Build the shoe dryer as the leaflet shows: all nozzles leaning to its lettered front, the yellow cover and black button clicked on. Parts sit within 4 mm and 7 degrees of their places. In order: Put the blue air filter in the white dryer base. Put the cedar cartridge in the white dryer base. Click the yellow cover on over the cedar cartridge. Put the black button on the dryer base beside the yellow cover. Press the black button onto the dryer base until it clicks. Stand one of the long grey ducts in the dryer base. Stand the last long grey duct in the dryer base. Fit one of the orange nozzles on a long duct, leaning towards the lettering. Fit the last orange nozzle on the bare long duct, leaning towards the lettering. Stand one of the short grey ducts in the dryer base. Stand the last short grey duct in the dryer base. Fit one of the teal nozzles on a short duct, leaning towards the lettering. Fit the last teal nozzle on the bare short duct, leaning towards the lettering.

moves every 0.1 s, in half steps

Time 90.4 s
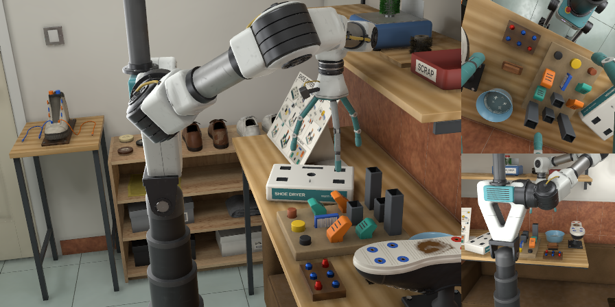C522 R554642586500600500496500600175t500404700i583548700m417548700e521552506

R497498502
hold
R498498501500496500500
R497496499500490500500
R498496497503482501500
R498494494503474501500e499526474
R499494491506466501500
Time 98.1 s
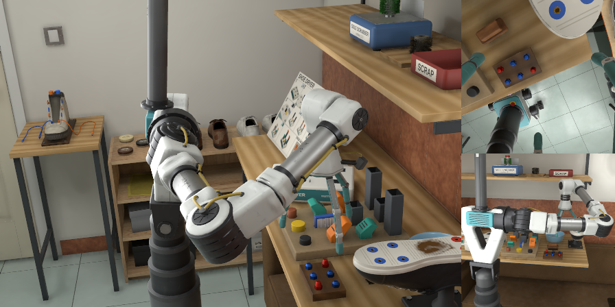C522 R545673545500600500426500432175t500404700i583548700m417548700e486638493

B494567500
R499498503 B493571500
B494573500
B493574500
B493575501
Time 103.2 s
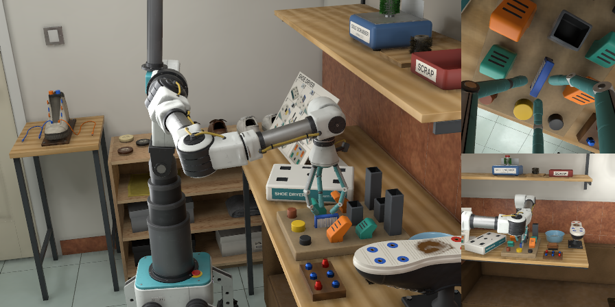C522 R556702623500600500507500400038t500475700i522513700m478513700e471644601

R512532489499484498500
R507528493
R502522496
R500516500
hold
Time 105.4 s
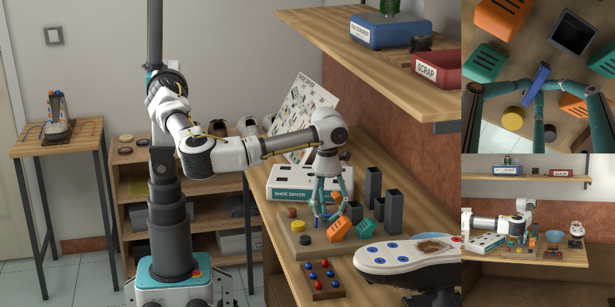C522 R558709621500600500514500401013t500483699i509506699m493506699e472646601

R497484502t500521492i483487491m518485490
R497464502i487486493m516484491
R496440508t500519494
R493422522i488485493m515483491
R487414541500504500500
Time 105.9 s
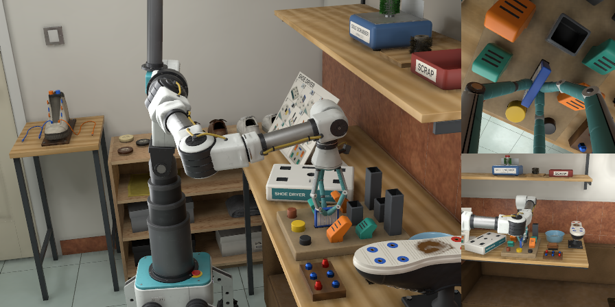C522 R558702622500600500514500401007t500484699i505505697m496505698e472644601

R480414562500508500500
R475424587503512501500t500520493i488485493m513483492
R475438612503514501500
R476458632503516501500i489484493m512482492
R481476646503518501500e552508523
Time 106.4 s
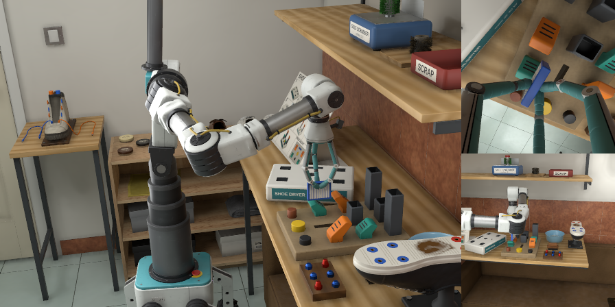C522 R555689636501600501507501400007t500483699i505505697m496505698e477644603

R486490653503518501500e560504527
R492498655503518501500i490484493m511482492e569492533
R498502656503518501500e575492539
R503506658500518500500i491484494e583488547
R508508657500516500500e589484556
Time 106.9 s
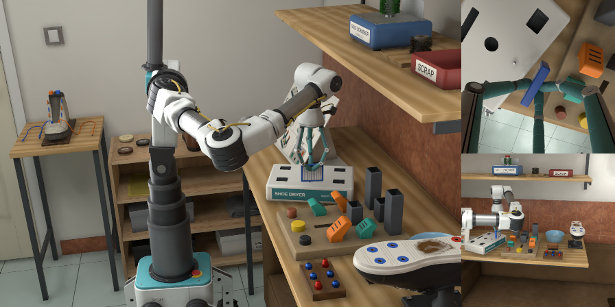C522 R553688669501600502494502400007t500483699i505504697m495504698e492644610

R512510656500516500500i492484494m510482493e593478565
R518510655498516501500e596478573
R522510652498518501500e596482584
R522510635498516501500t500522492i493484495m509482493e584478581
R520508607498514501500e565480567
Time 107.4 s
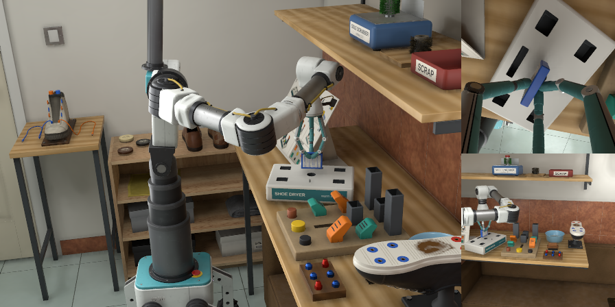C522 R557691698500600500483500401007t500482699i505503697m496504698e511640625

R512506571e540484545
R507502539
hold
hold
hold
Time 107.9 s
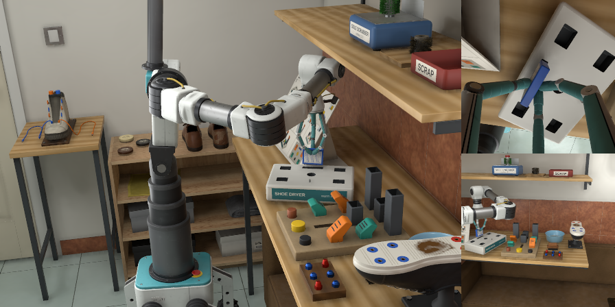C522 R559692707500600500479500402007t500482699i505503698m495503698e517637632

Ri494484494m508483493
R497498502
R496500501501502497500
R494504499501502494500
R493508497503504493500
R492510496503504493500
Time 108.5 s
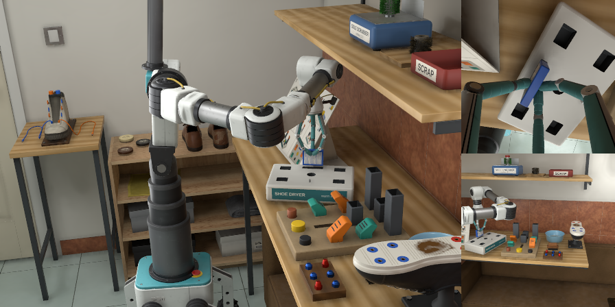C522 R559693707502600501478501402007t500482699i506503698m495503698e516638630

R492510498
R494508499
R496508501
R498510501
R498512501
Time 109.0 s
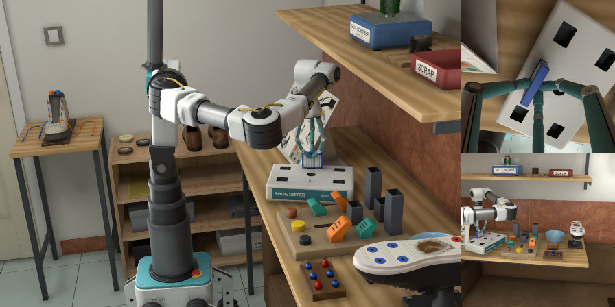C522 R558695706504600502477502403007t500482699i506503698m495503698e514639629

R498512501
R497512502
R497514502
R497516502499500498500t500524491i495485495m508483494
R498516501
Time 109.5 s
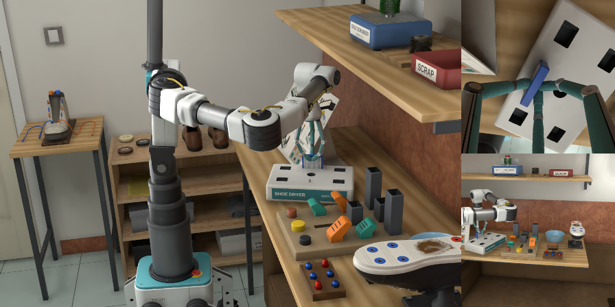C522 R558697706504600502477503403007t500482699i506503697m495503698e514640628

R498518501
R498520501
R498520501
R498518501
R498518501
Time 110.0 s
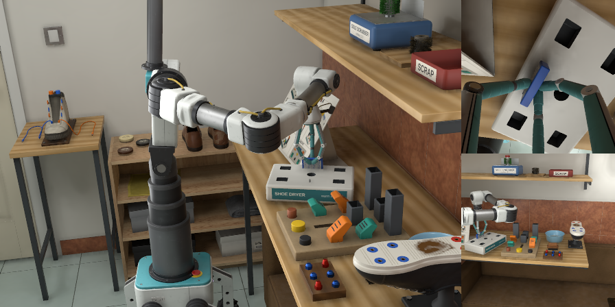C522 R558701706504600501477502403007t500482699i506503697m495503698e514641628

R499518503
R498518501
R498518501
R498518501
R498520501
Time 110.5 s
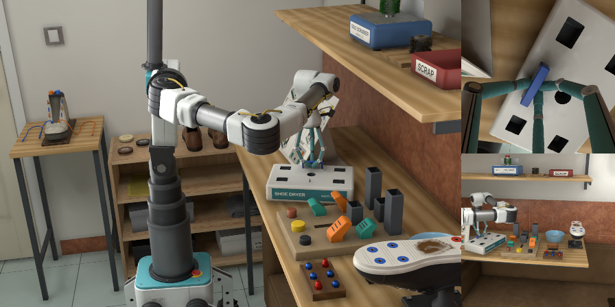C522 R558703706504600502477503403007t500482699i506503697m495503698e513643628

R498520501
R498520501
R498520501
R498524501
R498498501
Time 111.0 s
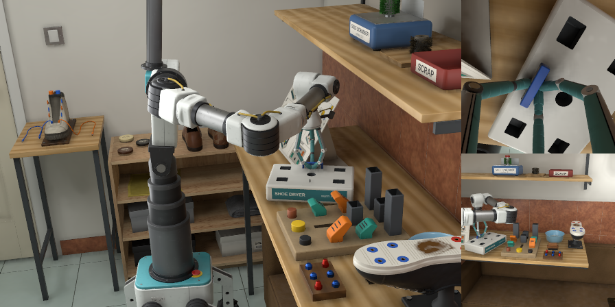C522 R559705706505600502477503403007t500482698i506503697m496503697e513643628

R498496501t500521494i482490492m518489491
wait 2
Ri483487491m518486490
hold
Rt500510497i491493496m509493496
R497496499t500501500i500501500m500501500
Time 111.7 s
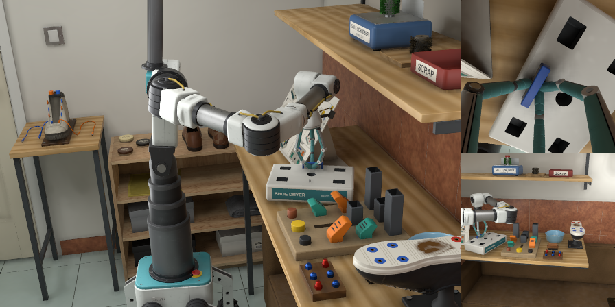C522 R559704706504600502477503403007t500482699i505504697m496505698e513643628

Rt500499500i501501500m499501500
Rt500499500i501501500m499501500
R497496502t500499500i501501500m499501500
Rt500499500i502501500m498501500
R497486502t500492500i512506501m488506501
R494468499500502500500t500489500i513506501m486506501
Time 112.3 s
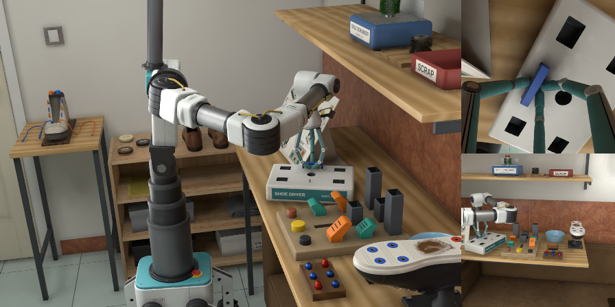C522 R558704706504600501477502403015t500479699i508507698m493507698e513643628

R492452488500506500500t500494500i510505501m488505501
R488446475500510500500t500501500i505502500
R478450450501518502500t500502500i504501500m496501500
R468458418501524502500t500502500
R459470390501530502500i501501501
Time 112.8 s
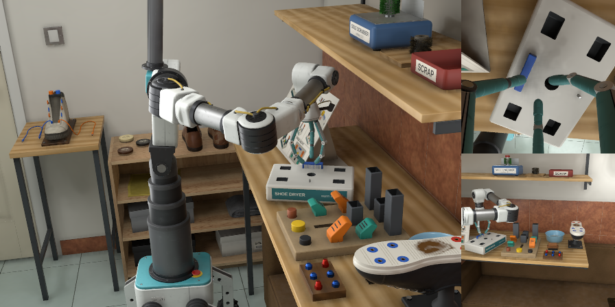C522 R556695700504600501469503405040t500472699i523513699m478513699e509640623

R454484372499534503500
R450496362499534503500
R449504361499532503500
R450512360499530503500
R449520361498526504500
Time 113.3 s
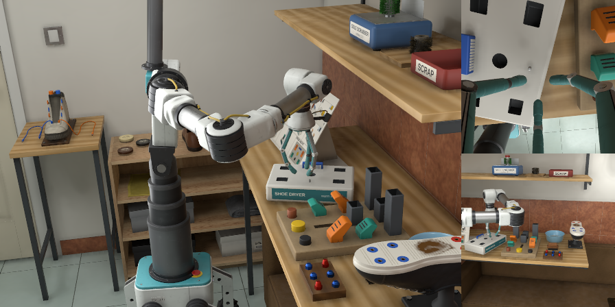C522 R547694673503600501449503414041t500473699i523514700m477513699e487638607

R450528362498526504500
R451538364498524504500
R452546373498522504500
R455554388499520503500
R466556414498516501500
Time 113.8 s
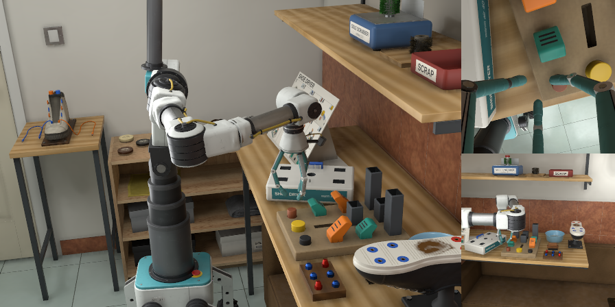C522 R538702647500600500436501423041t500473699i523514700m477513699e463635598

R477552445
R486540473
R493524490
hold
hold
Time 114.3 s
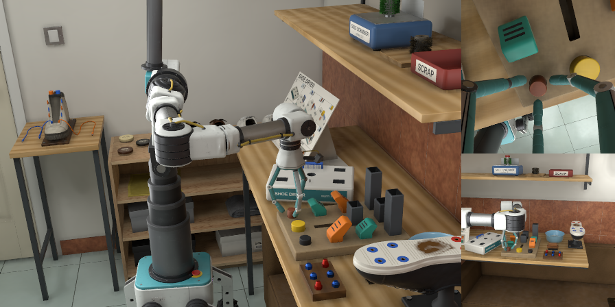C522 R535710640500600500433500426041t500473699i523514700m477513699e457634597

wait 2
R499498503
Rt500502500i497498500m502499500
Rt500504500i495497500m504498500
R499498503t500504500
R499498503t500504500i495497500m504498500
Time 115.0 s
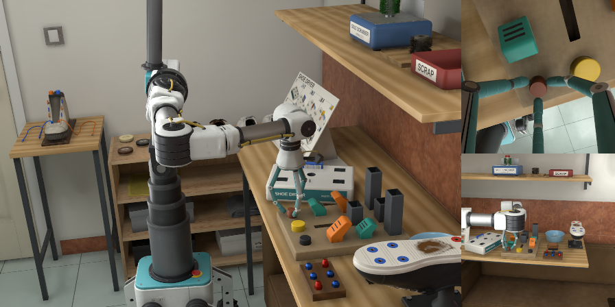C522 R535710640500600500433500426031t500477699i518511700m481511699e457635597

Rt500504500i495497500m504498500
Rt500504500i495497500m504498500
Rt500504500i495497499m504498500
Rt500503499i494496498m505497499
Rt500510497i485491494m514492495
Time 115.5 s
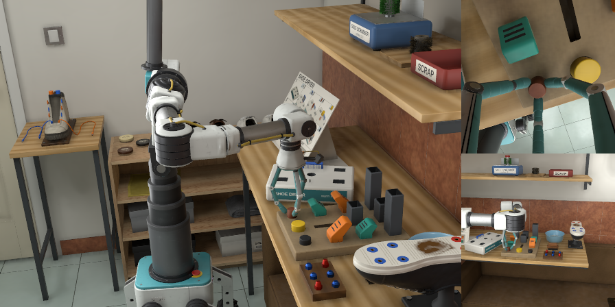C522 R535710640500600500433500426024t500481699i514508700m484510700e457635597

Rt500517494i477487490m522487491
R498494501t500518493i476486489m524486489
R497478502
R498462504
R502454513t500516495
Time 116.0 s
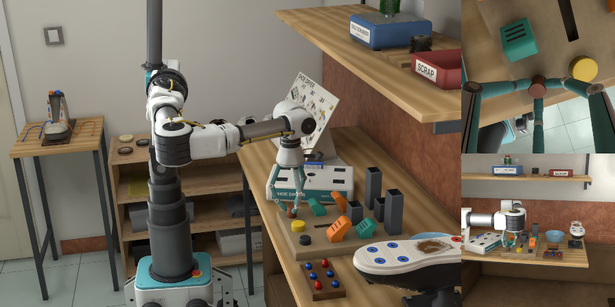C522 R535707640500600500433500426022t500482698i513508699m485510699e457634597

R508454526
R519454553501502502500
R531450578e573506515
R541446603e601510528
R547446618498500501500e617508536
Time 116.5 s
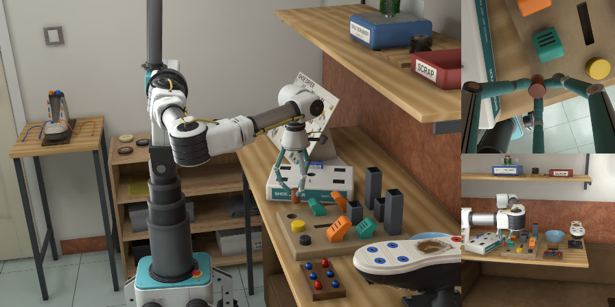C522 R540698652500600500432500427022t500482698i513508699m485510699e467635599

R548448627
R550454630498498501500
R551464635498498501500
R550476638
R547492637
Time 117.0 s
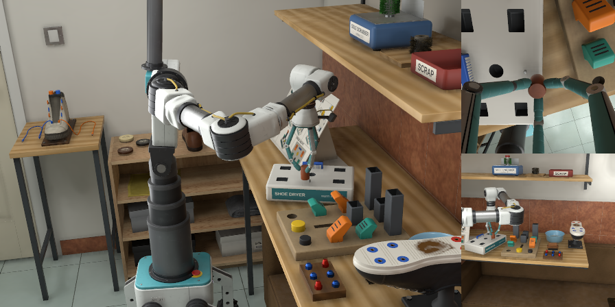C522 R550691677499600499433498426022t500482698i513508699m485510699e493637610

R545506629497500499500
R535518604
R524522578i476487490m523485490
R513516547500500500500
hold
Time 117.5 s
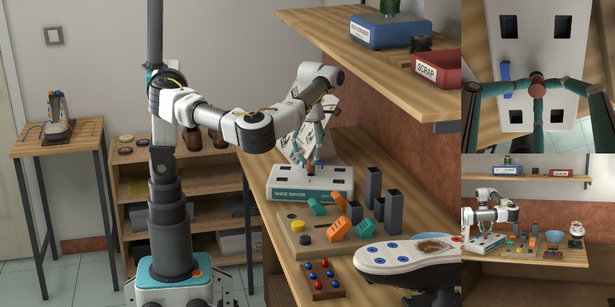C522 R556694694498600498433497426022t500482698i513508699m484509699e509640623

hold
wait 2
R498498501
R501500497503500501500
R501502494506500501500
R500504493
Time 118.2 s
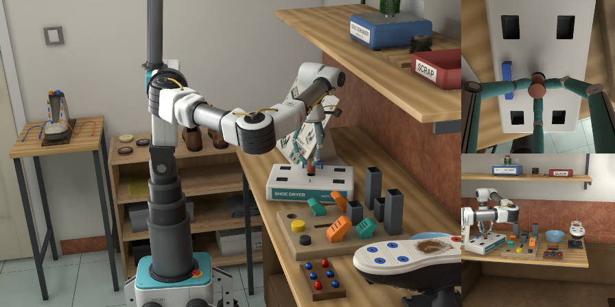C522 R557695694498600499433498426021t500482698i513508699m484509699e509640623

R499506496
R497508499
R497510502
R497512502
R498512501
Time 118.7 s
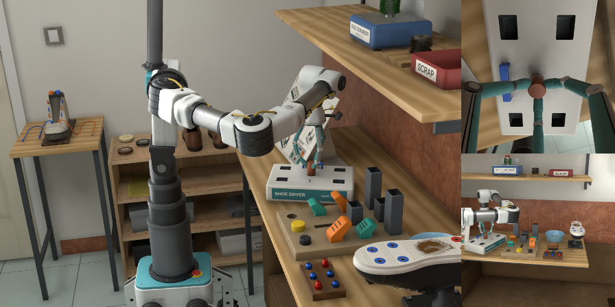C522 R557697694498600501433499426021t500482698i513508699m484509699e508641623

R498514501
R498514501
R498514501
R499512503
R498512504
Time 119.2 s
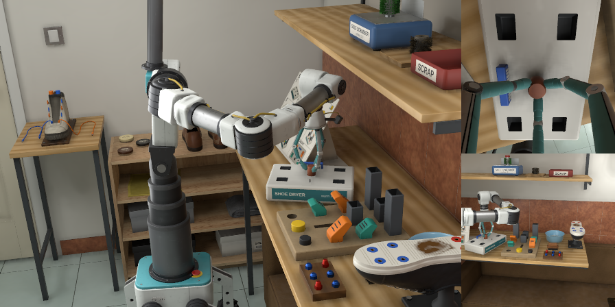C522 R557700694498600501433499426021t500482698i513508699m484509699e508643622

R497514502
R497514502
R498514501
R498514501
R498514501
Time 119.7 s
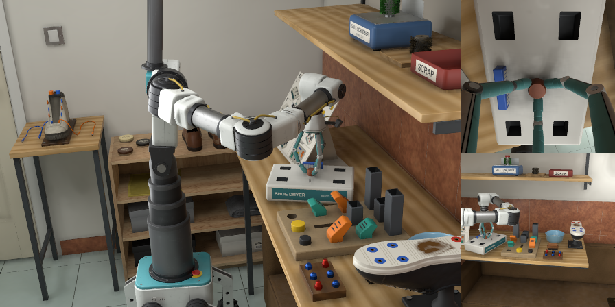C522 R557704694498600501433499426021t500482698i513508699m484509699e507644622

R498514501e495500496
R498512501
R498516501
R498520501
R498498501
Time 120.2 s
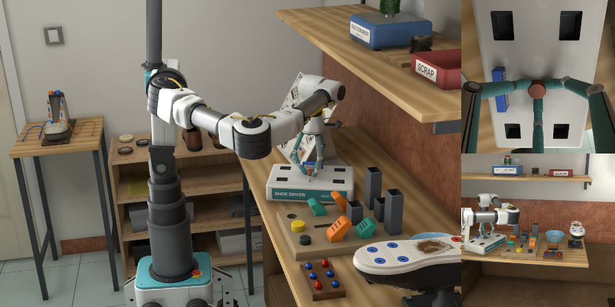C522 R557705694498600501433499426021t500482698i513508699m484509699e507643622

Rt500517494i478486490m523487490
hold
hold
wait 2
Rt500509497i487492495m513492495
Rt500501500i499499500m501499500
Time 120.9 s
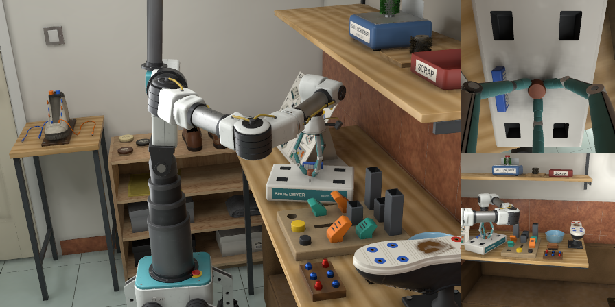C522 R557704694498600501433499426024t500481698i514509699m483510699e507643622

R498498504t500499500i501500500m499500500
Rt500499500i501501500m499501500
Rt500498500i501501500m499501500
Rt500498500i502501500m498501500
R498496501t500494500i509504500m495503500
Rt500495501i511505500
Rt500497501i510505500
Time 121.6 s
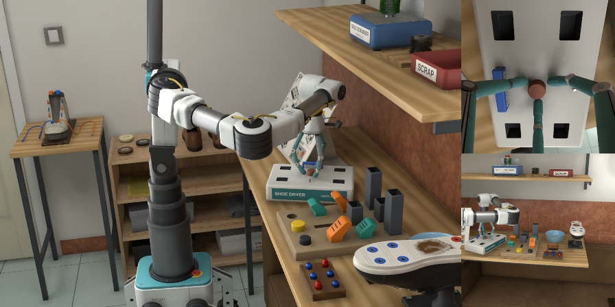C522 R557704694498600501433499426039t500474699i522513699m478513699e507643622

Ri502501500
hold
Ri498499500
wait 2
R498490497
R501474487
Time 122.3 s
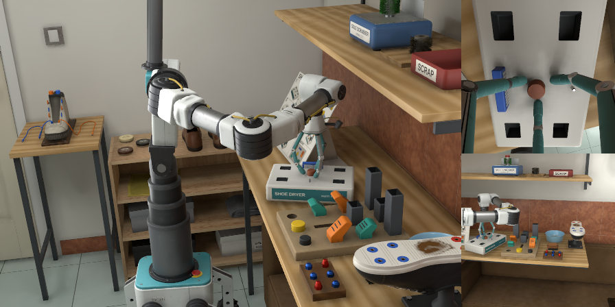C522 R557704693498600501433499426041t500474699i524514699m477513699e507643622

R501458466500502500500
R500444440499504498500
R492444411499508498500t500494500i504503500m495503500
R482450384499512498500
R469464369499516498500t500495500
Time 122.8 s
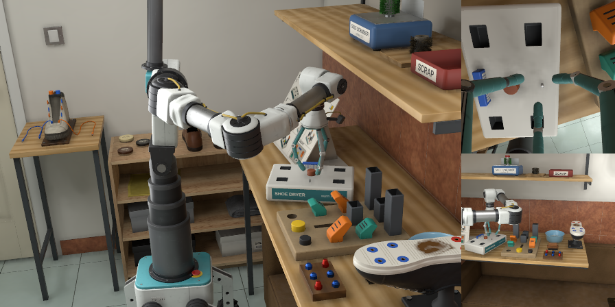C522 R556695679499600500430499429051t500468699i527516699m472516699e500639616

R460478360499518498500
R452490358499522498500
R449500358499524498500
R449508361499524498500
R449516361497526499500
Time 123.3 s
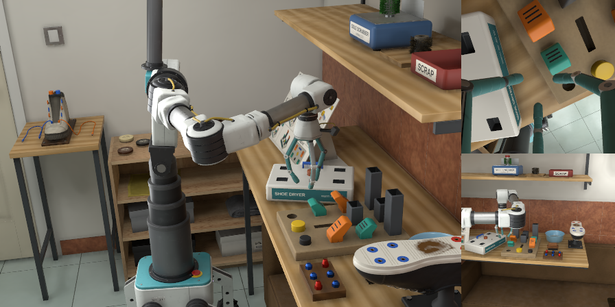C522 R548694651500600501420500440052t500467699i528517699m472516699e477636602

R450526362498524501500
R454538365498524501500
R456554375500520500500
R462568391499514498500
R470572417499510498500
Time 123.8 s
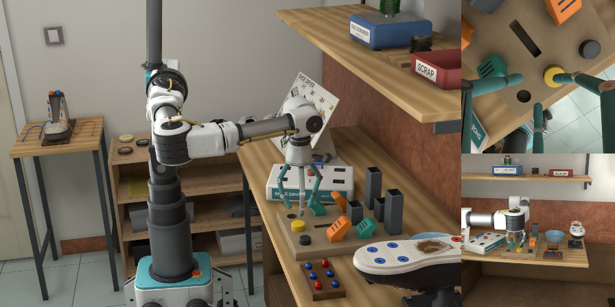C522 R539704626500600500412500452052t500467699i528517699m472516699e457634597

R479566444
R488550472
R492530488
hold
hold
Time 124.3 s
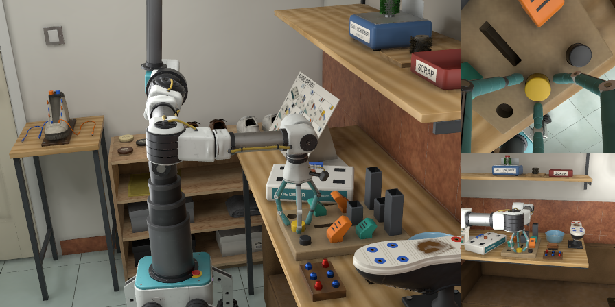C522 R537712620500600500412500453052t500467699i528517699m472516699e452633596

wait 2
R499498503
R501500504t500502500i499499500m502499500
Rt500505500i497498500m504498500
Rm504498500
Rt500504500i497498500m504498500
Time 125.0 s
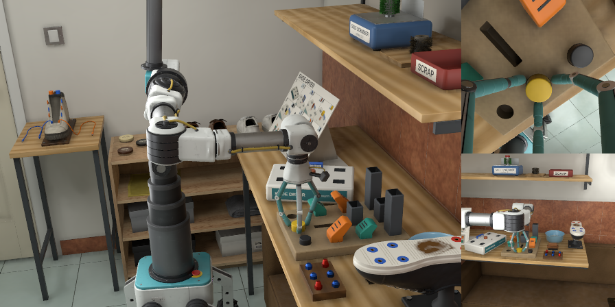C522 R538713620500600500412500453044t500472699i525515699m476514699e452633596

Rt500504500i497498500m504497500
Rt500504500i497498500m504497500
Rt500504500i497498500m504498500
Rt500504500i497498500m504498500
Rt500507498i491495498m510494497
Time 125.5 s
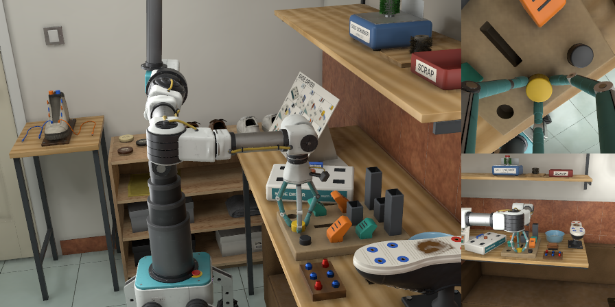C522 R538713620500600500412500453036t500476700i522513699m480512700e452633596

Rt500524492i470482488m531482487
Rt500539482i451472473m548471472
Rt500543480i446469468m553468467
R499494503i446469468m553468467
R498484508t500540482i446467467m553467466
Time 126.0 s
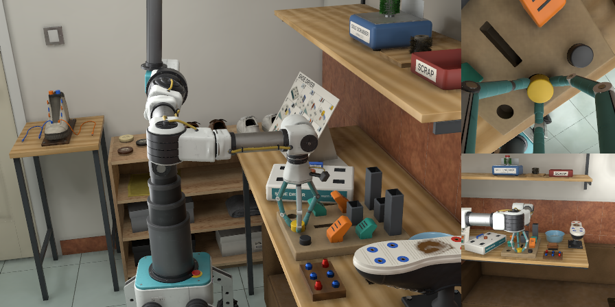C522 R538713620500600500412500453031t500480697i521513699m482512699e452633596

R500472517t500539482
R501456540
R503446565
R508440594498500501500
R515440614
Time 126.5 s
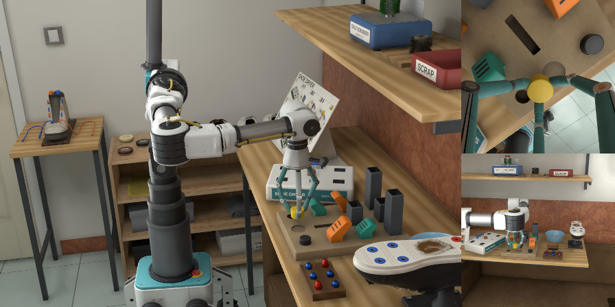C522 R538705628500600500412500453031t500480697i521513699m482512699e455633596

R521444626e585514517
R525450633499500503500e595512522
R528460636t500539483i446469467
R531466638
R536474638499500503500
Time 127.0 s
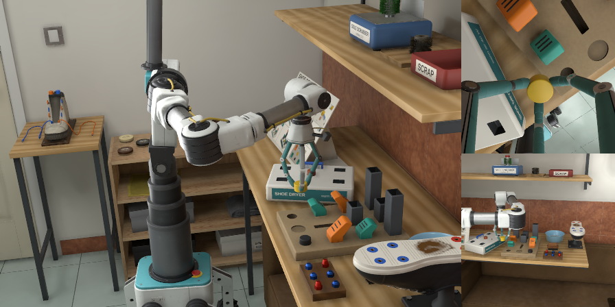C522 R544696653499600499412499453031t500480697i520513699m481512699e474636601

R539480638
R540488640499500503500
R541496639
R544502635499500503500
R542508626498500504500
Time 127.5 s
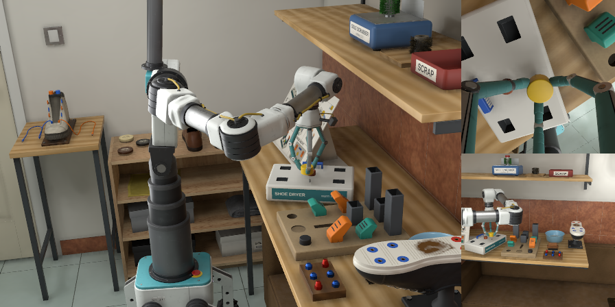C522 R553695682497600499412496453031t500480697i520513699m481512699e499639614

R535512604
R524512578
R513508547e530500530
hold
hold
